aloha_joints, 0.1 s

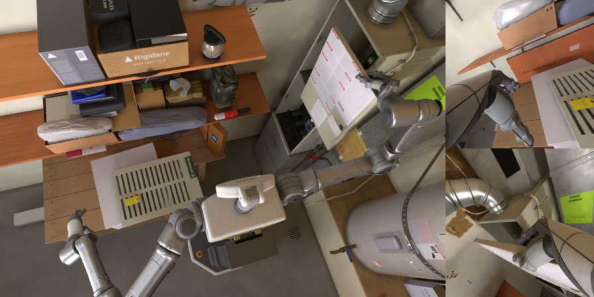R joints 164 112 -84 94 -101 112 -81, 355 -508 1725, 82 31 -48, 28 -95 -12, 1, tips 17 43 133, 26 59 133, 11 60 136, -11 59 130. L joints -66 56 46 115 93 -34 -6, 220 701 1060, 20 -14 -97, -94 -32 -15, 104, tips 9 10 133, 25 -112 135, 6 -113 135, -11 -113 131. Torso joints 880. Camera -68 210 2460, 34 -18 -92, -27 -96 9
[-1.151, 0.969, 0.801, 2.014, 1.618, -0.589, -0.112, 1.00, 0.009, 0.010, 0.133, 0.025, -0.112, 0.135, 0.006, -0.113, 0.135, -0.011, -0.113, 0.131, 2.860, 1.951, -1.475, 1.648, -1.757, 1.951, -1.422, 0.00, 0.017, 0.043, 0.133, 0.026, 0.059, 0.133, 0.011, 0.060, 0.136, -0.011, 0.059, 0.130, 0.880]

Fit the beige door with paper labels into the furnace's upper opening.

[-1.147, 0.969, 0.799, 2.007, 1.626, -0.591, -0.121, 1.00, 0.009, 0.009, 0.134, 0.025, -0.112, 0.135, 0.006, -0.113, 0.135, -0.011, -0.113, 0.131, 2.846, 1.933, -1.457, 1.536, -1.780, 1.891, -1.467, 0.00, 0.024, 0.086, 0.106, 0.022, 0.044, 0.125, 0.006, 0.042, 0.127, -0.011, 0.054, 0.128, 0.881]
